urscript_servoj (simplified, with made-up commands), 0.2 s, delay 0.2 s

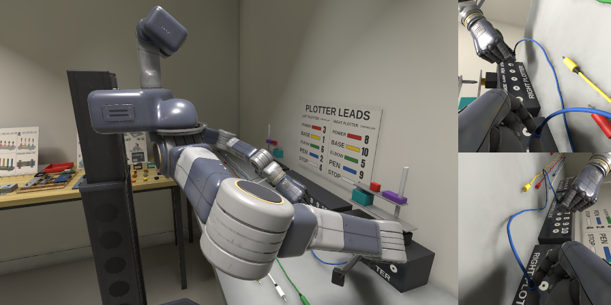R joints 78 86 -111 80 -32 45 44, 522 -351 52, 62 4 -78, -2 100 4, 1, tips 18 34 106, 19 57 108, 6 45 62, -10 44 55, -22 42 50. L joints 19 70 -96 92 38 -38 -12, 516 -99 58, 63 -4 -78, 2 100 -3, 1, tips 17 -35 106, 18 -57 108, 7 -45 62, -10 -43 56, -22 -42 51. Torso joints 526. Base. Camera 39 -736 486, 29 92 -27, 95 -30 -1
right: servoj([1.3527, 1.4960, -1.9409, 1.3902, -0.5502, 0.7881, 0.7674])
right: rq_move(251)
right: set_thumb([0.018, 0.034, 0.106])
right: set_index([0.019, 0.057, 0.108])
right: set_middle([0.006, 0.045, 0.062])
right: set_ring([-0.010, 0.044, 0.055])
right: set_little([-0.022, 0.042, 0.050])
left: servoj([0.3230, 1.2212, -1.6806, 1.6098, 0.6698, -0.6674, -0.2078])
left: rq_move(252)
left: set_thumb([0.017, -0.035, 0.106])
left: set_index([0.018, -0.057, 0.108])
left: set_middle([0.007, -0.045, 0.062])
left: set_ring([-0.010, -0.043, 0.056])
left: set_little([-0.022, -0.042, 0.051])
set_torso([0.526])
set_base([0.000, 0.000, 0.0000])

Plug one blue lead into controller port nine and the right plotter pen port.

right: servoj([1.3251, 1.4646, -1.9310, 1.3263, -0.5625, 0.8097, 0.7534])
right: rq_move(254)
right: set_thumb([0.019, 0.044, 0.101])
right: set_index([0.020, 0.048, 0.103])
left: servoj([0.2731, 1.2158, -1.6849, 1.5184, 0.6927, -0.6187, -0.2384])
left: rq_move(255)
left: set_thumb([0.019, -0.049, 0.098])
left: set_index([0.021, -0.044, 0.099])
left: set_middle([0.007, -0.045, 0.063])
left: set_ring([-0.011, -0.043, 0.055])
left: set_little([-0.021, -0.042, 0.051])
set_torso([0.528])
